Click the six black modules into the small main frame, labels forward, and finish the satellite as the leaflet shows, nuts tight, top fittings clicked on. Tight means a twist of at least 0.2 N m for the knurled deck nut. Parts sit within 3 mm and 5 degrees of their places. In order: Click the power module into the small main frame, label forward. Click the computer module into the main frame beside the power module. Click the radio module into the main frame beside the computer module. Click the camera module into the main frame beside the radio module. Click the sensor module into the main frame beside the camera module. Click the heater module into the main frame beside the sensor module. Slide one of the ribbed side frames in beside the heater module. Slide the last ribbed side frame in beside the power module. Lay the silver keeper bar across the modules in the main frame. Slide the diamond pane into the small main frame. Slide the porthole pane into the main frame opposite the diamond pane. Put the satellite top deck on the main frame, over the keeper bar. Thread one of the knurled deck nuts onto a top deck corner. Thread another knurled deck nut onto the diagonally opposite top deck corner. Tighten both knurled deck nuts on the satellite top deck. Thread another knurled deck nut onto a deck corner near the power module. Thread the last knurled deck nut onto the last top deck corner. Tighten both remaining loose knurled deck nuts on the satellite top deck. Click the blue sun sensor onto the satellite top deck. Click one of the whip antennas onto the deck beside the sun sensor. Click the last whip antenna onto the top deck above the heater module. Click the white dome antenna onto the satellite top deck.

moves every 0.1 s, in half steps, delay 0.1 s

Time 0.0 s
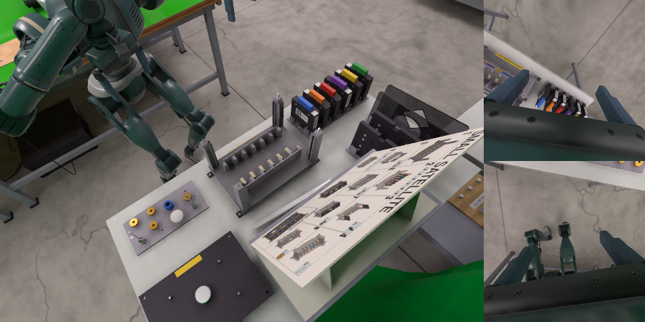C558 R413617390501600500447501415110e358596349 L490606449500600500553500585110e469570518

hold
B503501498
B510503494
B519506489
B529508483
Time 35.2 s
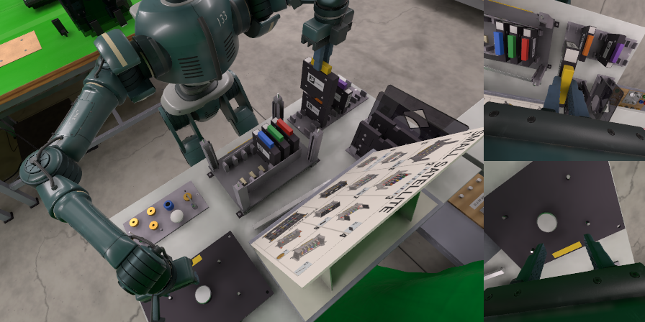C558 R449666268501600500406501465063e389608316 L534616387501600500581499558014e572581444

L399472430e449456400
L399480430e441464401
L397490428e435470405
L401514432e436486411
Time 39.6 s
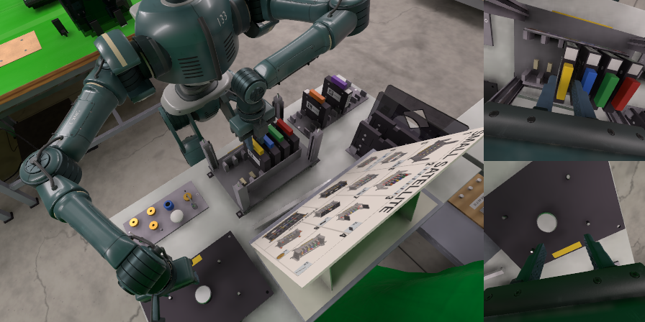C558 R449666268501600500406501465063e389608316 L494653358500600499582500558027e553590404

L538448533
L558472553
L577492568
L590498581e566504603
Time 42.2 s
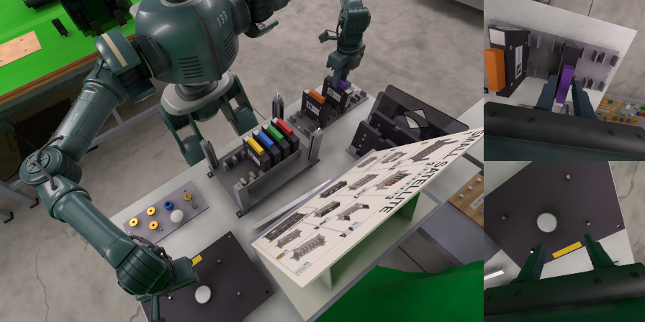C558 R449666268501600500406501465063e389608316 L566664425500600500582500558027e566607500

hold
hold
hold
hold
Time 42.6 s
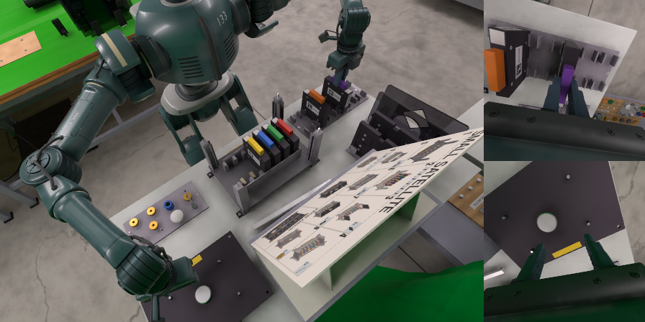C558 R449666268501600500406501465063e389608316 L566664425500600500582500558014e566607500

L500498500
L500488500
L500472500
L498444498500498500500
L496418496500496500500
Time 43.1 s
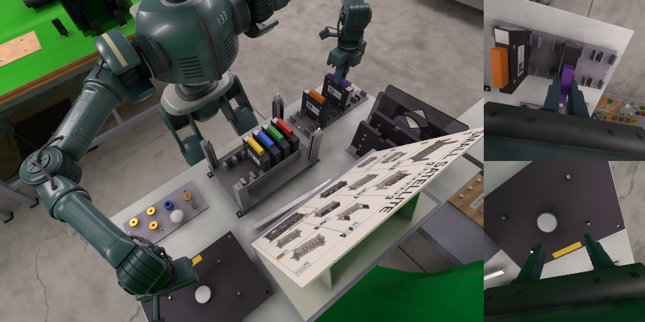C558 R449666268501600500406501465063e389608316 L566658425500600500581500558014e566606500

L489398489500488500500
L479390480500478500500
L466396469500462500500e522462447
L455410461500450500500e525452440
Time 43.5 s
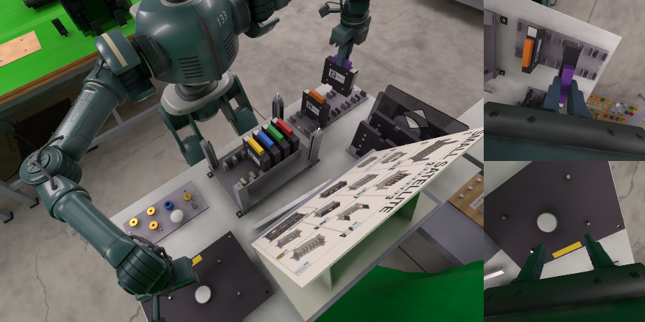C558 R449666268501600500406501465063e389608316 L561636421500600500570500571014e570601493

L445430452500438500500e523452430
L438448445500430502500e520454421
L434464443500426502500e514454419
L432474441500424500500e508450420
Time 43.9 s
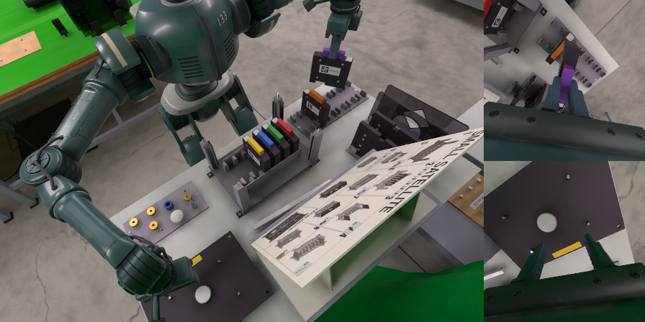C558 R449666268501600500406501465063e389608316 L551625411500600500535500594014e574594481

L430478441500422500500e500448416
L430478439500422500500e494448415
L432480441500422500500e486446419
L432478441500422500500e478444420
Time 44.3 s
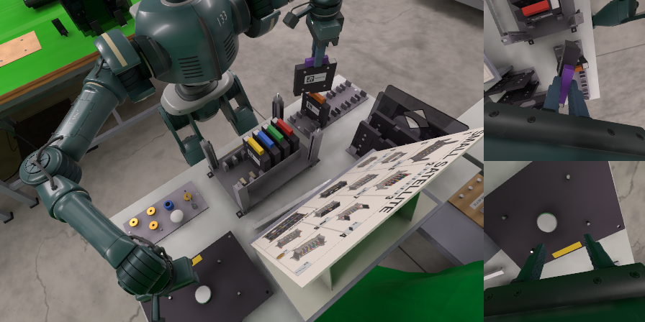C558 R449666268501600500406501465063e389608316 L536620398500600500480500598014e574583463

L430478441500422500500e470444422
L430478439498422500500e464446425
L432478439498422500500e457448429
L432478441500422500500e451448432
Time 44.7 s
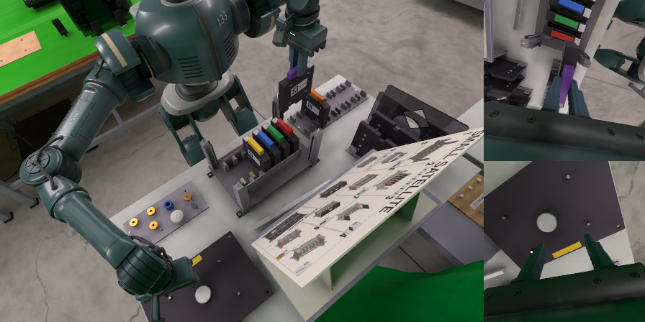C558 R449666268501600500406501465063e389608316 L520615383500600500425500566014e566568442

L432478441500422500500e445450436
L432478441498422500500e438452441
L430478441498422500500e432454445
L430482441500422500500e428460446
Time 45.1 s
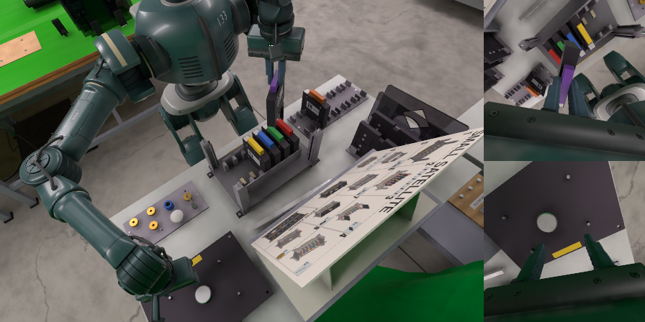C558 R449666268501600500406501465063e389608316 L508611372500600500402500522014e557560431

L432492441500422500500e426468446
L434508441500424500500e428476448
L440540447498432500500
L447570456498442500500
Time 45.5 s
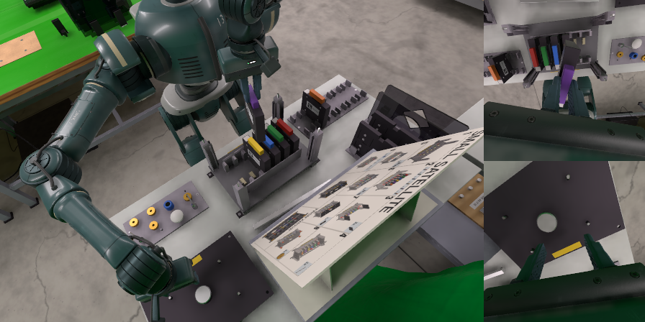C558 R449666268501600500406501465063e389608316 L492613358500600501408500461014e538553417

L464594469500460500500
L481604481500476500500
L492598493500488500500
L498578500
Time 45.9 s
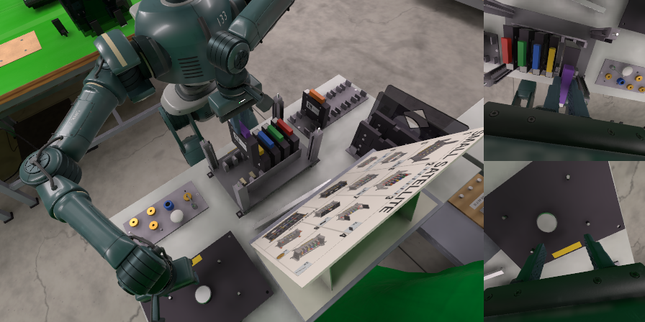C558 R449666268501600500406501465063e389608316 L487634353500600501419500442014e533558407

L500550502
L502530502
L500516500
L500508500
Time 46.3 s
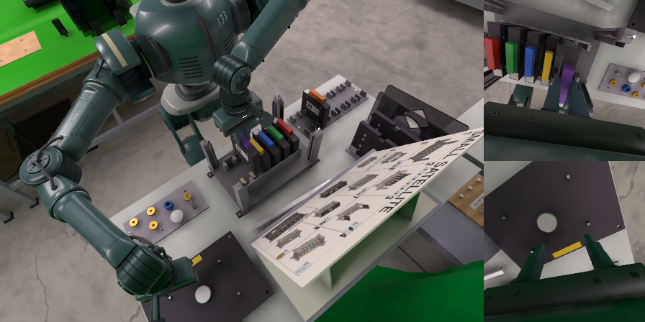C558 R449666268501600500406501465063e389608316 L487642353500600500419500442014e534560405

L500502500
hold
hold
L500510502
L500522502
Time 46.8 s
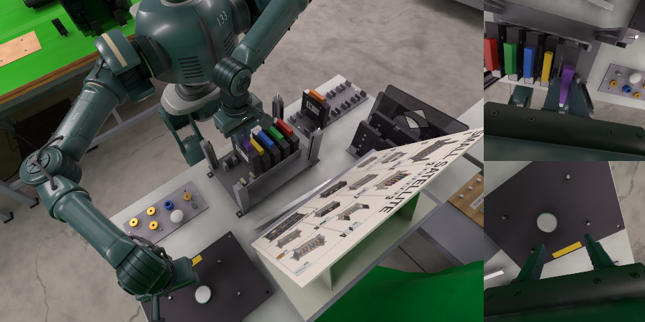C558 R449666268501600500406501465063e389608316 L487643353500600500419500442014e534561405

L502536502
L500544500
L500542500
L500536500
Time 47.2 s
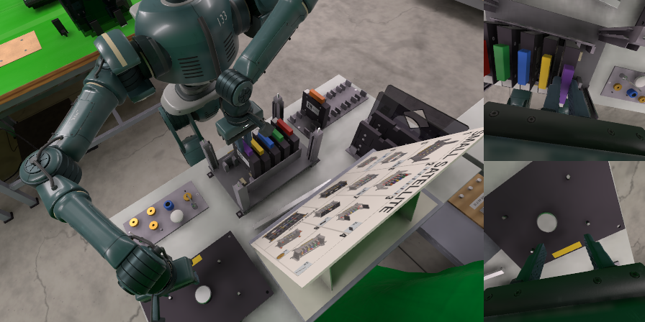C558 R449666268501600500406501465063e389608316 L487652353500600500418500442014e533564402

L500530500
L500530500
L502532500
L502528500
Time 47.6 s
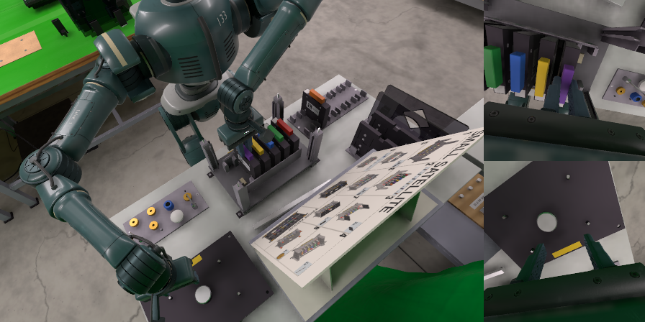C558 R449666269501600499406501465063e389608316 L487656353500600500419500442014e533566401

L502518500
hold
L502510500
L502506500
L502500500
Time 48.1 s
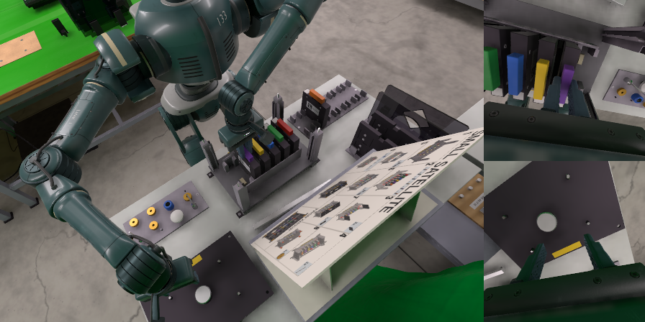C558 R449666269501600500406501465063e389608316 L487657353500600500418500442014e533567400

L502496500
L500494500
hold
hold
L500494500500500500515
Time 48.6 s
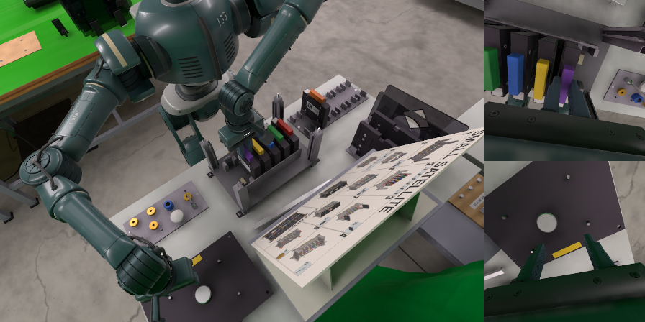C558 R449666268501600500406501465063e389608316 L487657353500600500418500442014e533567400

L502494500500500500513
hold
L500502500
L498496500
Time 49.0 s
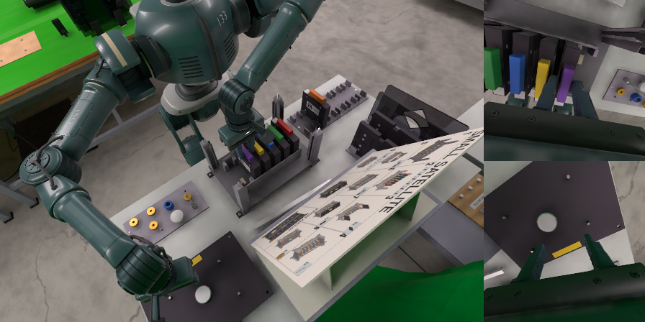C558 R449666268501600500406501465063e389608316 L487656353500600500419500442027e534566400

L500482502e493486508
L506458506e500474520
L513434513e514466533
L534428533e534464553
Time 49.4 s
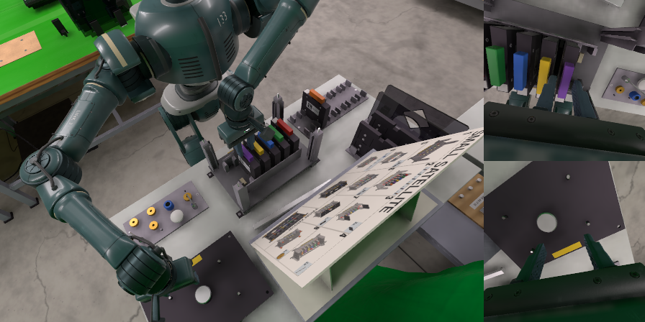C558 R449666268501600500406501465063e389608316 L487652354500600500418500442027e533563403

L562442557
L583466576
L592492585
L594508587500500498500
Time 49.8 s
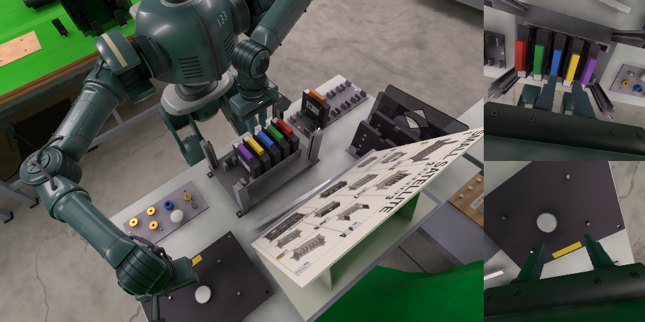C558 R449666268501600500406501465063e389608316 L501640367499600500419499442027e548556423

L594514587
L594514587
L594516587
L594516589e563556623
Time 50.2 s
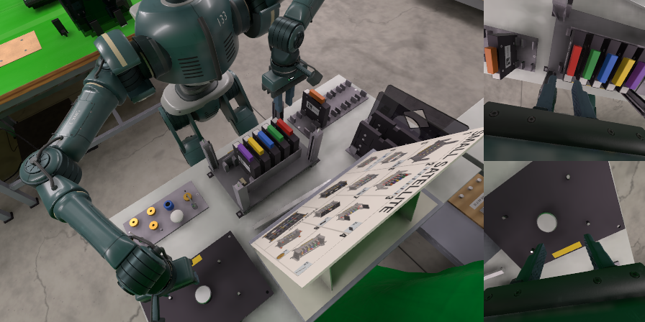C558 R449666268501600500406501465063e389608316 L518642383500600499419500442027e559559440

L594516589e564590631
L590530583e557616625
L581556574e538624607
L562572557e518600578
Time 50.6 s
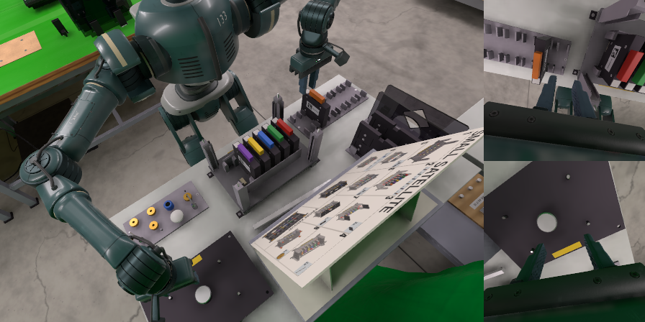C558 R449666269501600500406501465063e389608316 L538647404500600499418499442027e573583473

L535576535e509570543
L517564515e505542512
L506546504e504522498
L502526500e502510494
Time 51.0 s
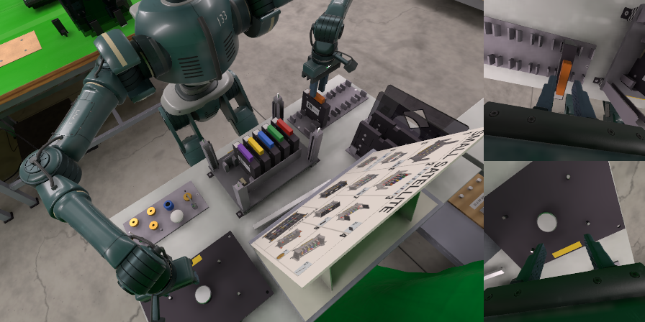C558 R449666268501600500406501465063e389608316 L545661410500600500418500442027e574594478

L500514500
hold
hold
hold
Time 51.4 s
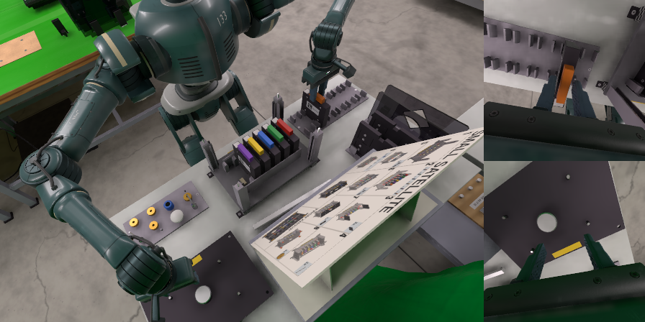C558 R449666268501600500406501465063e389608316 L545664410500600500419500442027e575594478

L500500500500500500473
hold
hold
hold
hold
